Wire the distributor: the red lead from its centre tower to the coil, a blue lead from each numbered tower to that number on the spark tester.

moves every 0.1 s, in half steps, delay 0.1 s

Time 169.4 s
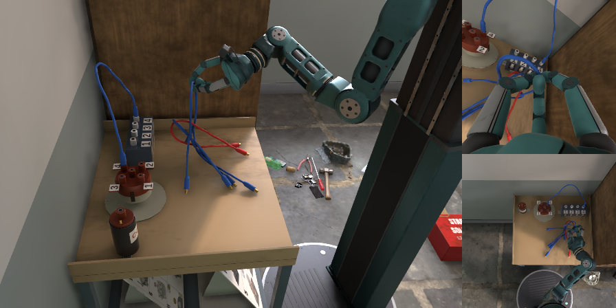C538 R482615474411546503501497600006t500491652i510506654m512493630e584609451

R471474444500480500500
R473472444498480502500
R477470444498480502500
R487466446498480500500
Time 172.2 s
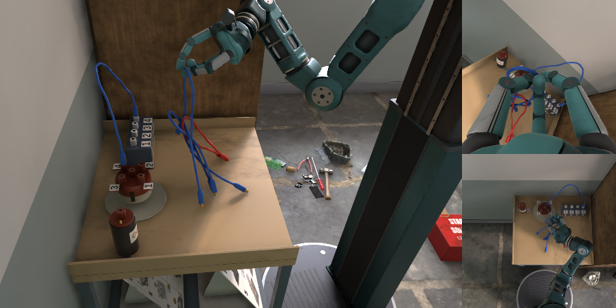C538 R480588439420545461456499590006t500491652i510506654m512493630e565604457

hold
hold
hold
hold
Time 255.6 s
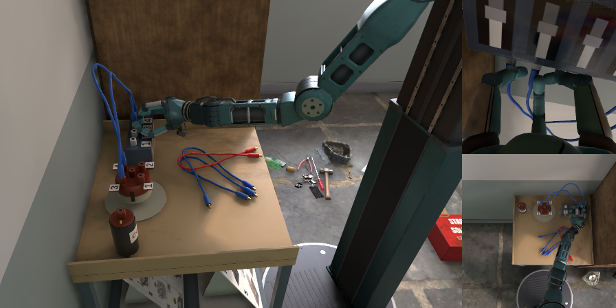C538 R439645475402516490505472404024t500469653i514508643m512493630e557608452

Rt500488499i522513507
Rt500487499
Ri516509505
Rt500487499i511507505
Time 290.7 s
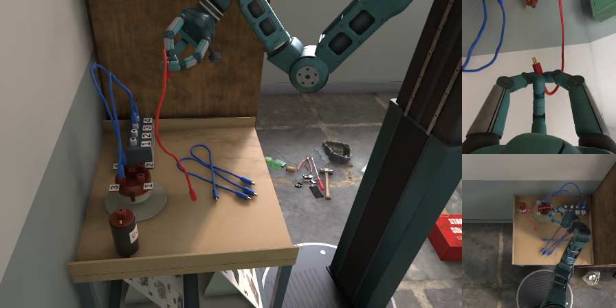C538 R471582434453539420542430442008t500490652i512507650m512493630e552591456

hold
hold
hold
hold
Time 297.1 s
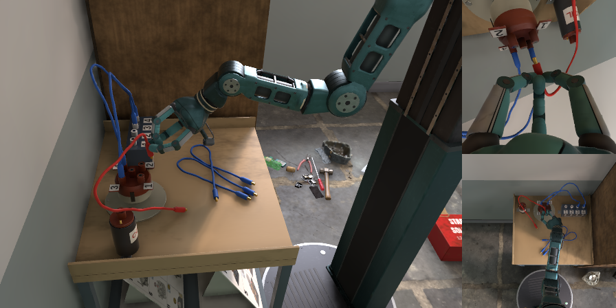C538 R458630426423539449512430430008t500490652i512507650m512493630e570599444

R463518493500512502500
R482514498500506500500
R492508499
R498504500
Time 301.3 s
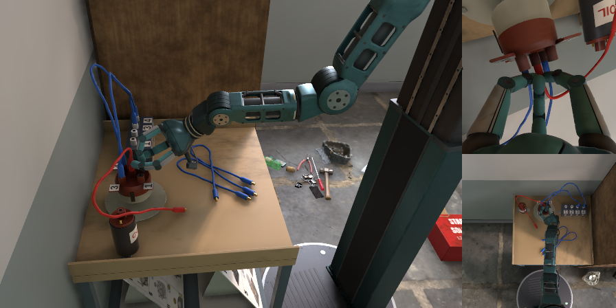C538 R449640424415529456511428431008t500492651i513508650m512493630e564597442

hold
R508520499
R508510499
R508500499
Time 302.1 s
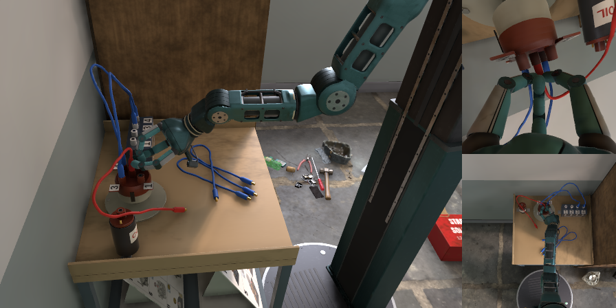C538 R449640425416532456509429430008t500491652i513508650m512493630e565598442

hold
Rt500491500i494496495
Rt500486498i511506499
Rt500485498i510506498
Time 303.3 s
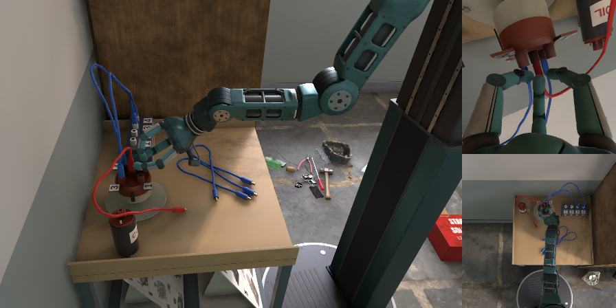C538 R450639425416532456509429430021t500481649i521512652m512493630e565598442

Rt500498502
Rt500497502
R504498503t500499501
R507496505
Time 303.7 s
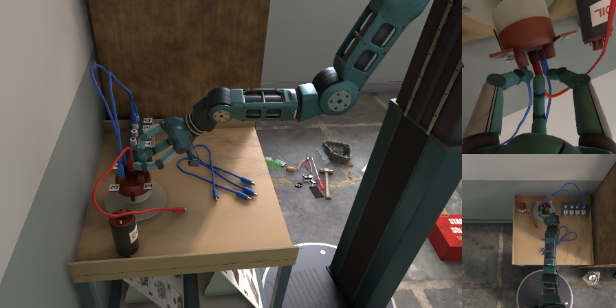C538 R450639424416532456509429430022t500479651i521512652m512493630e565598442

R515492508
R521488509502500498500t500498501
R529486508505496495500t500497501
R532482504509492491500t500497501
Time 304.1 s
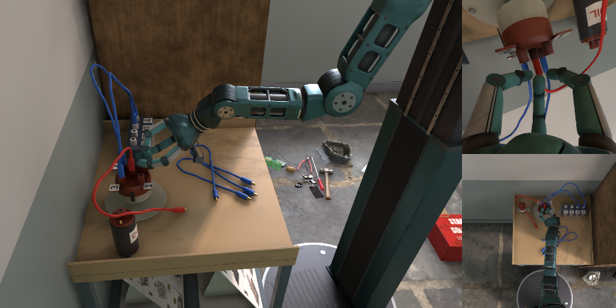C538 R454637426417534456509429430022t500478651i521512652m512493630e568599443

R534486499516488484500
R532490490523486479500
R529498482530482472500
R528504475533478468500
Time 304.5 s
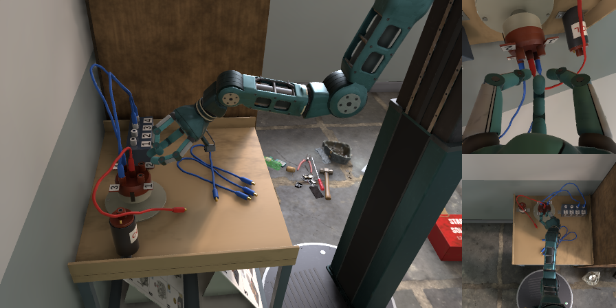C538 R461636425425549455507438422024t500476652i520512652m512493630e571599443

R526510471535478468500
R526520471535478466500
R526530471537478467500
R526540469537480467500
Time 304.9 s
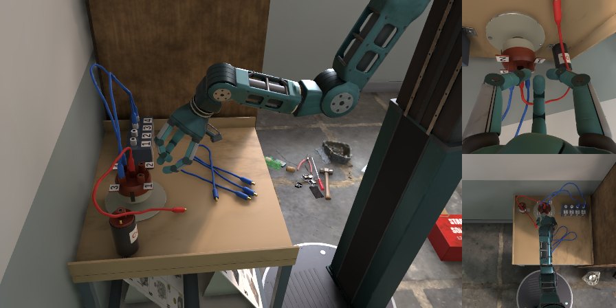C538 R467639420447575460508457410024t500476652i520512652m512493630e565597439

R528548470535482468500
R526552471534482470500
R524550475530484474500
R517542478523488479500
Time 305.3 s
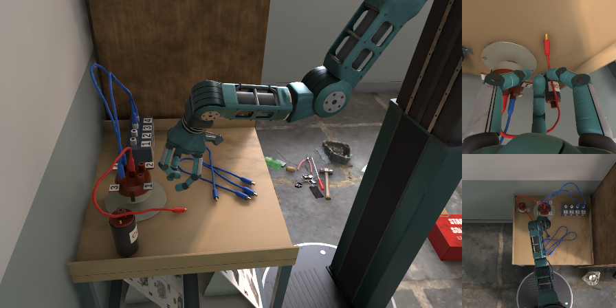C538 R473650414470592475513478403024t500476652i520512652m512493630e557593433

R512530485516492486500
R509520493509496491500
R505510497505498497500
hold
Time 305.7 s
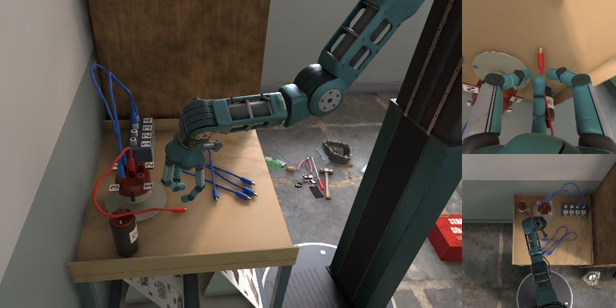C538 R476655412479596484516487402024t500476652i520512652m512493630e552590428

hold
hold
R500508500500498500500
R498516498
R499524496500496498500
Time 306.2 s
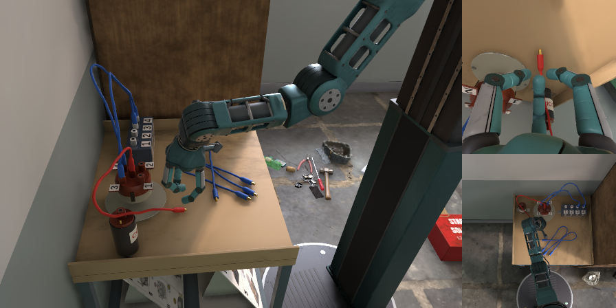C538 R476657412480597484517487402024t500476652i520512652m512493630e552590428

R497528494500496498500
R497532494500496498500
R497532495502496500500
R499528496502496500500
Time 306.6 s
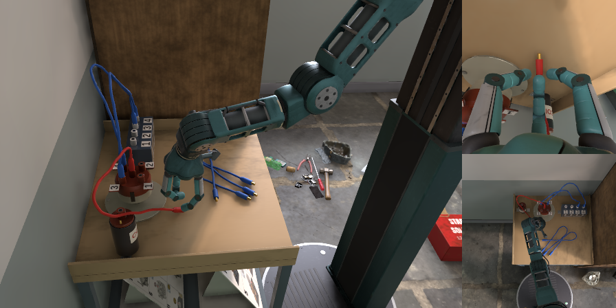C538 R476663411481597484520487403024t500476652i520512652m512493630e550588427

R499520496500496500500
R500512498
hold
hold
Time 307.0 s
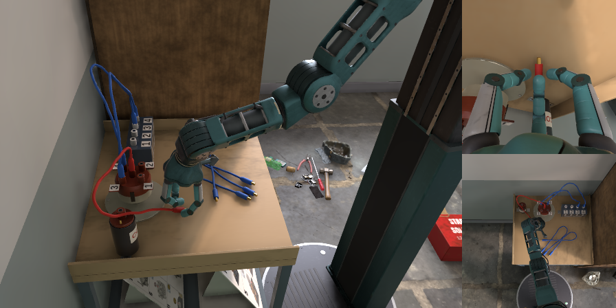C538 R475666410482597484522488403024t500476652i520512652m512493630e548587426

hold
R498502500
R498502498
R498502498
hold
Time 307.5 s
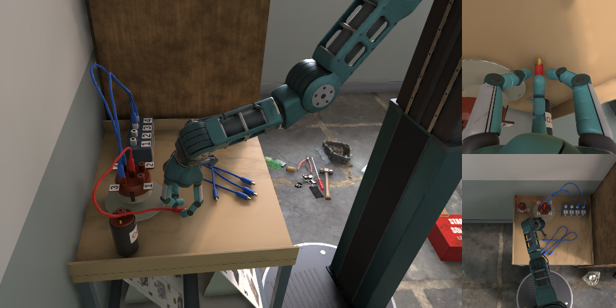C538 R475667410482597484522488403024t500476652i520512652m512493630e547586426

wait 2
Rt500512500i486492498
Ri480488489
Ri479488488
Rt500507499i480488485
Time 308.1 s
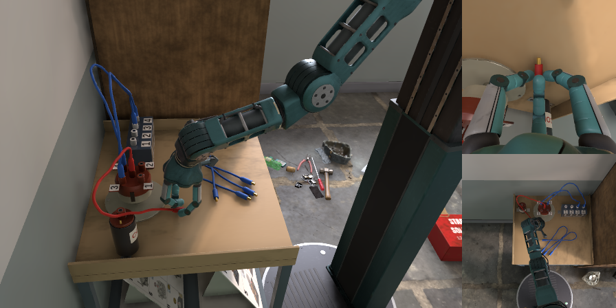C538 R475667410482597484522488403012t500484653i512507651m512493630e547586425

Rt500513496i481489484
Rt500519493i481489484
Rt500527487i481489483
Rt500531482
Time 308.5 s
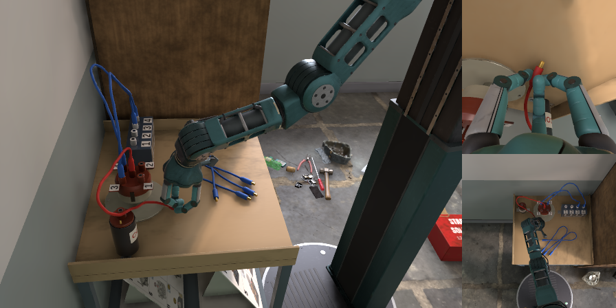C538 R475667410482597484522488403009t500481656i505503645m512493630e547586425

Rt500532482
hold
hold
hold
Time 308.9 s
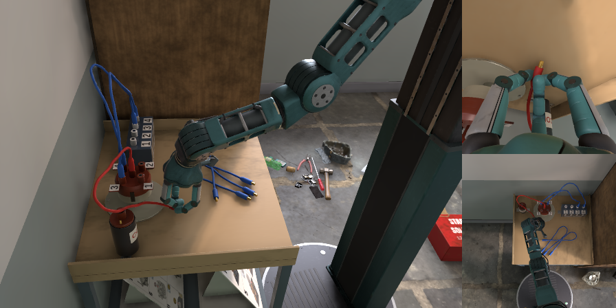C538 R475667410482597484522488403008t500483655i506503646m512493630e547586425

Rt500510493
hold
Rt500512493
Rt500519490
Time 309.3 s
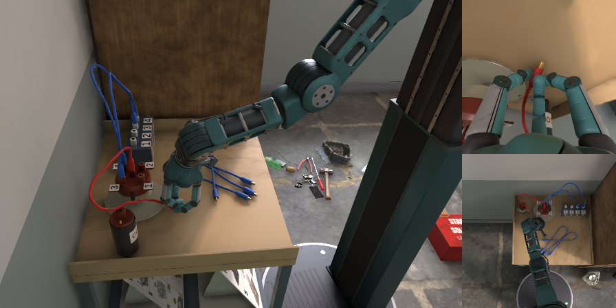C538 R475667410482597484522488403008t500480655i503502644m512493630e547586425

Rt500526487
Rt500531484
hold
hold
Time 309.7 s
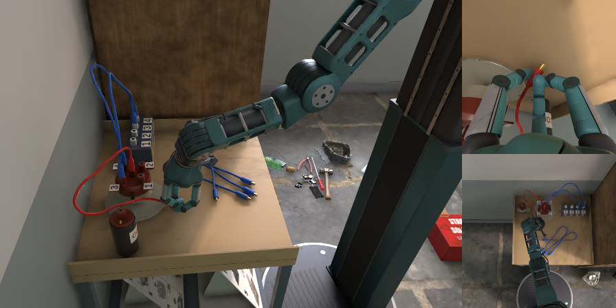C538 R475667410482597484522488403008t500480655i502501643m512493629e547586425

Rt500515492
Rt500516492
hold
hold
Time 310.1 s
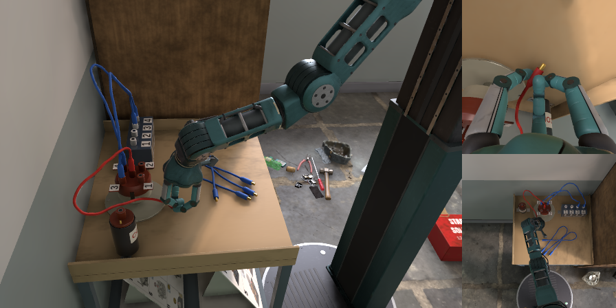C538 R475667410482597484522488403008t500480655i502501643m512493629e547586425

hold
hold
Rt500491499i511506505
Rt500483499i513508503
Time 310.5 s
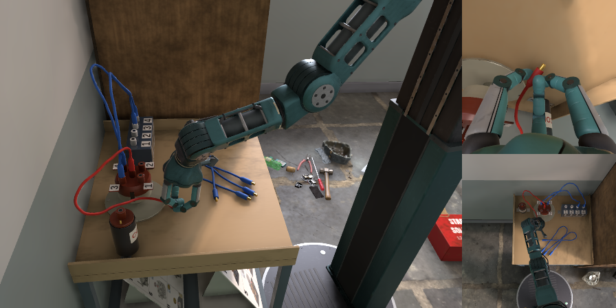C538 R475667410482597484522488403008t500480655i502501643m512493629e547586425

Rt500483499i512507502
Ri515508503
Ri511506505
Ri507504506
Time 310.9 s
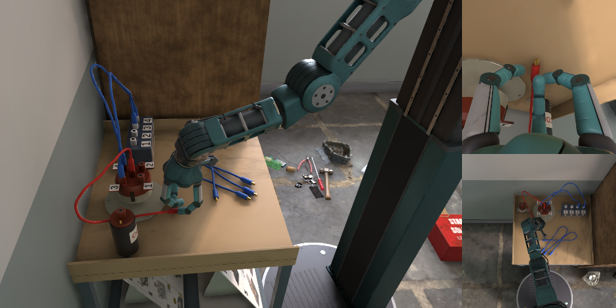C538 R475667410482597484522488403029t500463654i515508646m512493630e547586425

Ri501501504
hold
hold
hold
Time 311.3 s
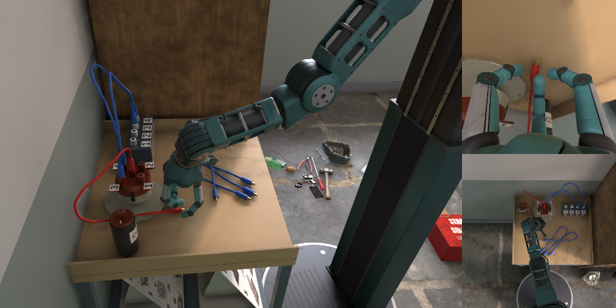C538 R475667410482597484522488403034t500462654i521512652m512493630e547586425

hold
hold
Rt500512498
Rt500515498
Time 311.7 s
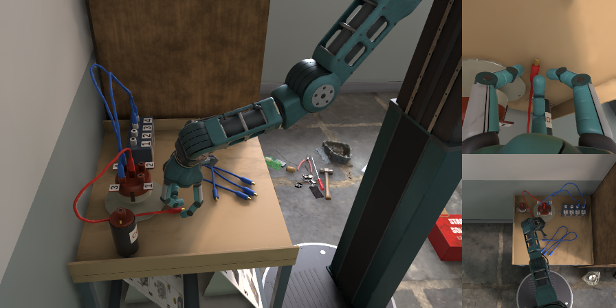C538 R475667410482597484522488403034t500462654i521512652m512493630e547586425

hold
hold
hold
hold
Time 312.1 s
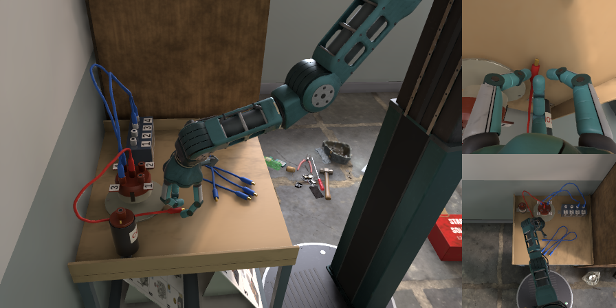C538 R475667410482597484522488403024t500477652i521512652m512493630e547586425

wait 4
R500498500e502508500
Re504516501
Re508526503
Re508532503
Re510540503
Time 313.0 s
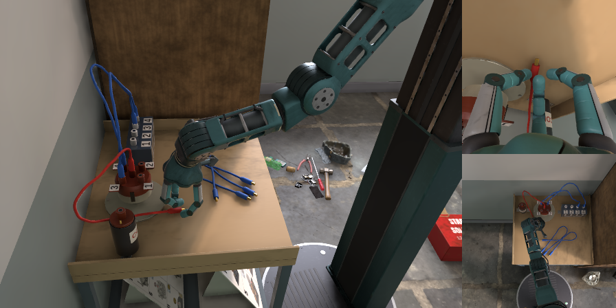C538 R475667410482597484522488403024t500477652i521512652m512493630e548589426

Re508544503
Re508546503
Re506546503
Re504546501
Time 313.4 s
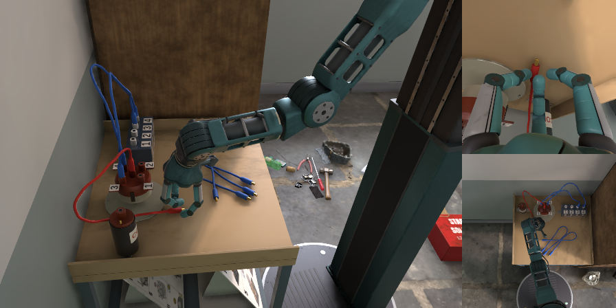C538 R475667410481597484522488403024t500477652i521512652m512493630e550598426

Re502544500
Re500542500
Re500542500
Re498542500
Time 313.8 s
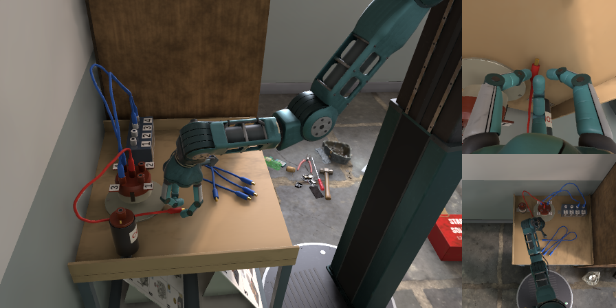C538 R475667410482597484522488403024t500477652i521512652m512493630e551607427

Re496542497
Re496536497
Re496528497
Re496520497
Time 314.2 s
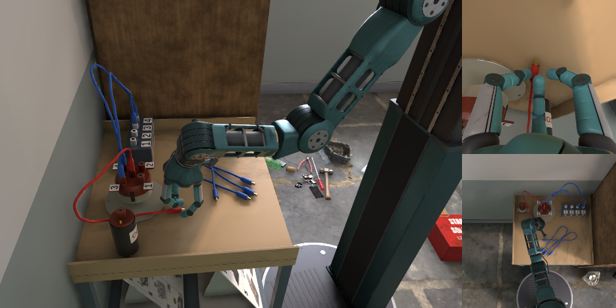C538 R475667410482597484522488403024t500477652i521512652m512493630e550615427

R500502500
hold
hold
hold
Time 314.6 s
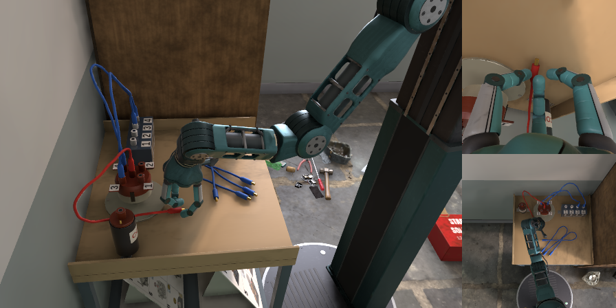C538 R475667410482597484522488403024t500477652i521512652m512493630e550618427

R498502502505506497500
R494504501507510491500
R490504501510514485500
R488508500511518481500
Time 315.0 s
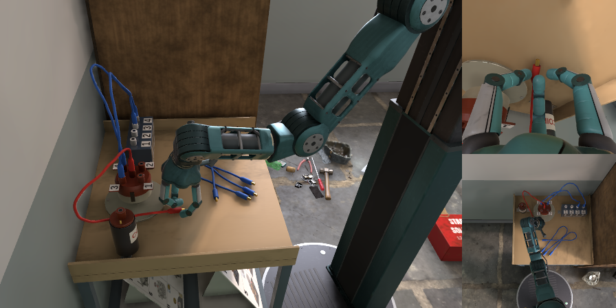C538 R474667410485598487517490402024t500477652i521512652m512493630e548616425

R488506500513520482500
R490506501515520482500
R492504501512516485500
R494502501508512489500
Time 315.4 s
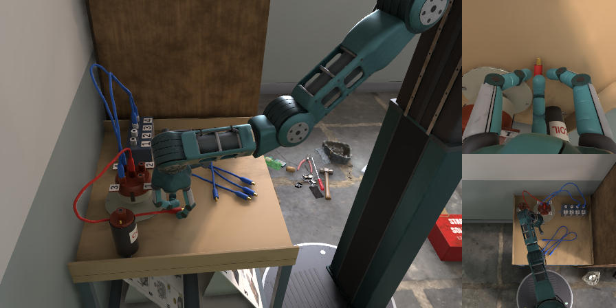C538 R472669411497600498503498400024t500477652i521512652m512493630e537606420

R498502502503508494500
hold
hold
hold
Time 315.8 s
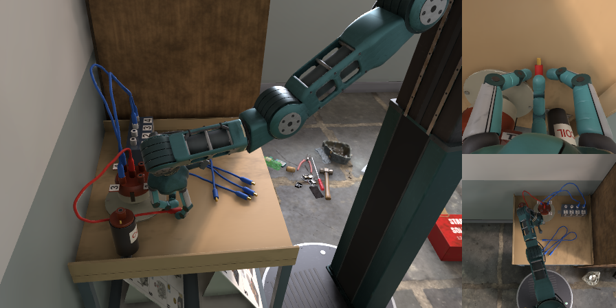C538 R472669411500600500498500400024t500477652i521512652m512493630e531599418

R500498500e502510500
Re502518500
Re504528501
Re504534501
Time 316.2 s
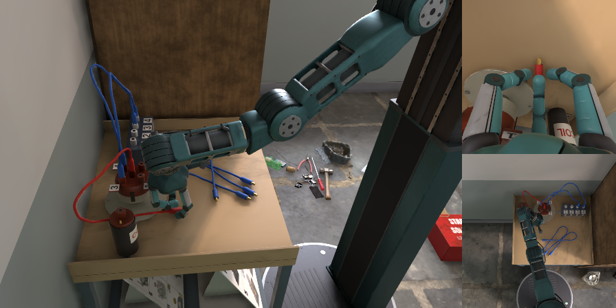C538 R472669411500600500498500400024t500477652i521512652m512493630e532601418

Re504538501
Re502538500
R500500500e500536500
Re500532498
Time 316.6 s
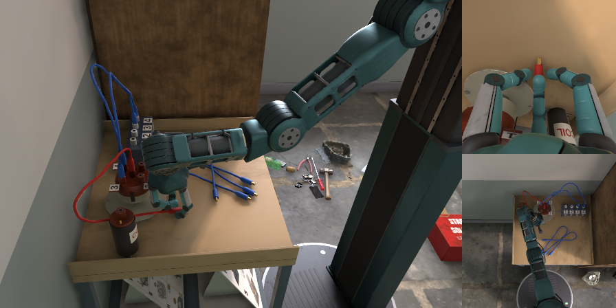C538 R472669411500600500498500400024t500477652i521512652m512493630e532608419

R500500500
Re500512498
hold
R500502500
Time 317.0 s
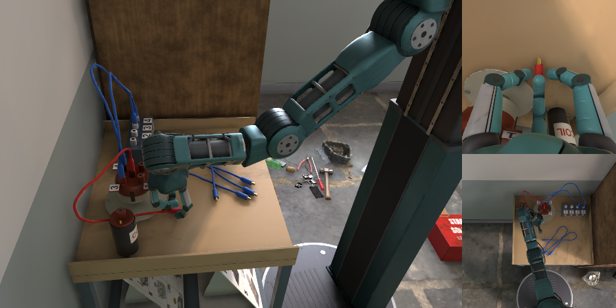C538 R472669411500600500498500400024t500477652i521512652m512493630e532613419

hold
hold
hold
R498502498505500495500
R498502498508500489500
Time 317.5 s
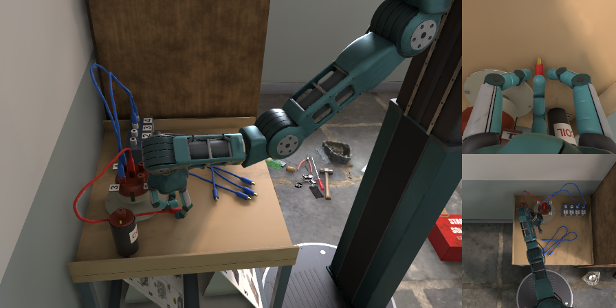C538 R472669411500600500498500400024t500477652i521512652m512493630e532613418

R496500497508500487500
R498500498506500489500
hold
R500498500
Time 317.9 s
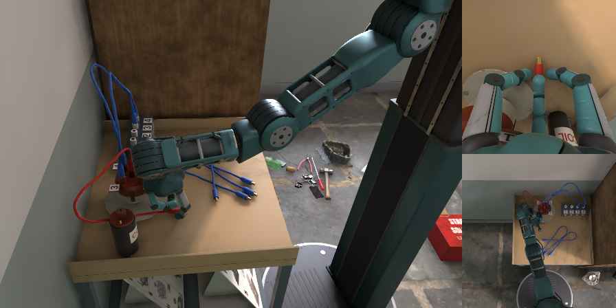C538 R472669411508600505498505400024t500477652i521512652m512493630e527605416

hold
hold
Rt500510500i491495500
Rt500511501i480488490
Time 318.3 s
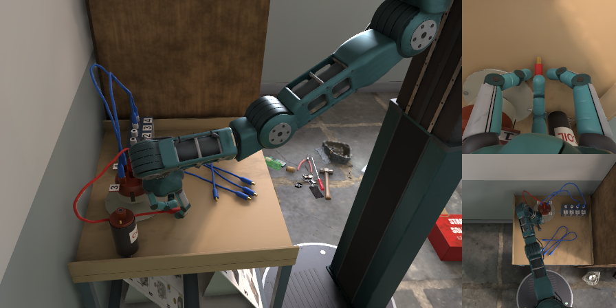C538 R472669411509599505498505400024t500477652i521512652m512493630e526604415

Ri480488488
Rt500505500i480488486
Rt500511496i481489485
Rt500518492i481489484
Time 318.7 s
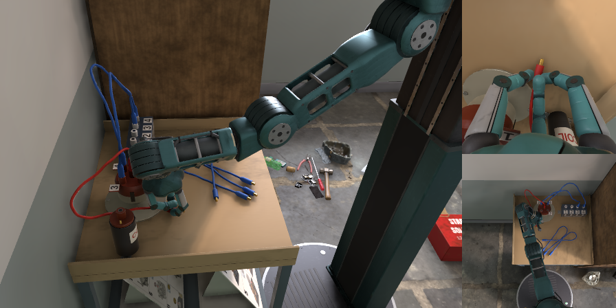C538 R472669411509599505498505400011t500481655i508505647m512493630e526604415

Rt500526487i481489484
Rt500531483i482490483
Rt500534481
Rt500534482
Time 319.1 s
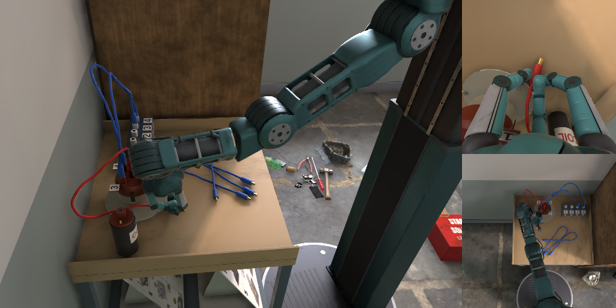C538 R472669411509599505498505400010t500480656i505503645m512493630e526604416

hold
hold
hold
hold
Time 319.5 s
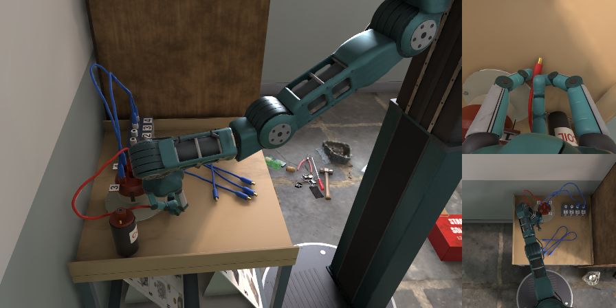C538 R472669411509599505498505400010t500481657i506504645m512493630e526604416

hold
hold
hold
hold
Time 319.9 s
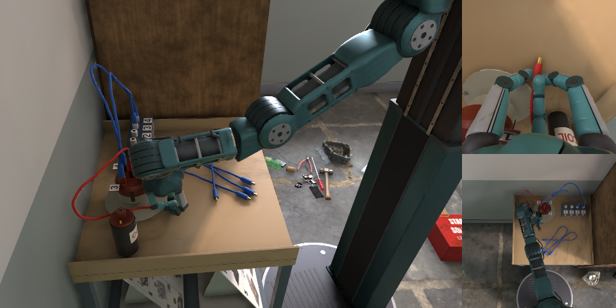C538 R472669411509599505498505400010t500482657i507504645m512493630e526604416

hold
R500498500500498502500
R500496500499494504500
R502490500499490508500
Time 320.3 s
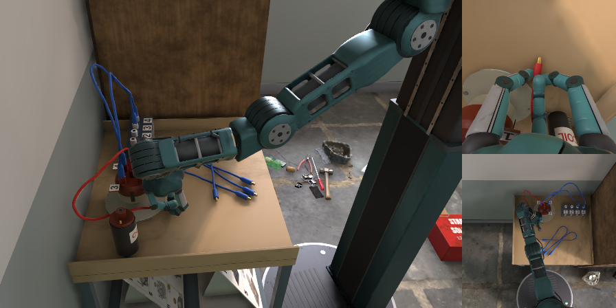C538 R471669411508600505499505400010t500482657i507504646m512493630e527605416

R504484501498488514500
R506478501497484522500
R506474501494480527500
R506470499494480531500
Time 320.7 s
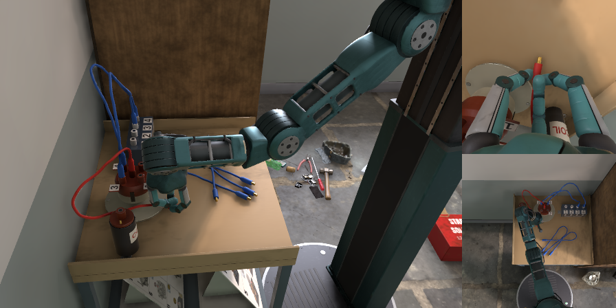C538 R472666411498600504507504400010t500482657i507504646m512493630e534614417

R505466497493484537500
R507462493490490543500
R507462491486496546500
R508462489481500550500
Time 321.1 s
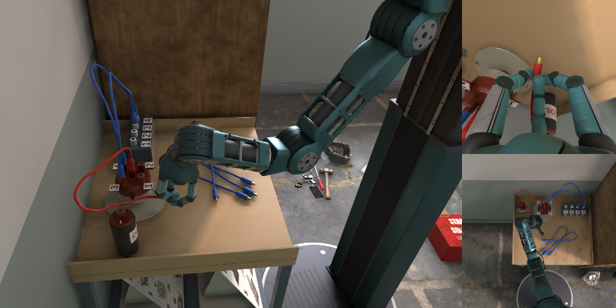C538 R472659410473596497517502402010t500482657i507504646m512493630e547627421

R508460487479502552500
R508460487475502551500
R508460487473502549500
R508462487471500547500
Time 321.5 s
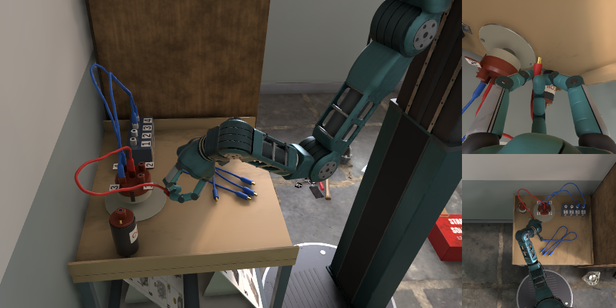C538 R473650407441579485518494402010t500482657i507504646m512493630e560636426

R506464487471498547500
R502464484470498544500
R495462479472498541500
R482460469477500533500
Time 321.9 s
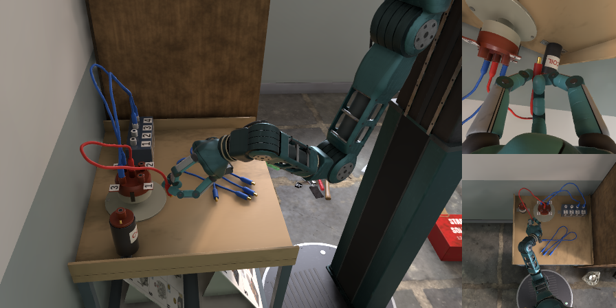C538 R473642404420552471522481404010t500482657i507504646m512493630e573641432

R465462459483502524500
R449462447488506515500
R437466441493508507500
R437472443497508504500
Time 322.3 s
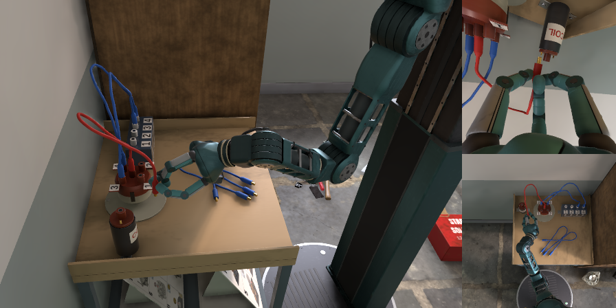C538 R467633396411532467525472407010t500482657i507504646m512493630e572640430

R442482452500506502500
R458494466500504500500
R472502480
R485508490500502500500
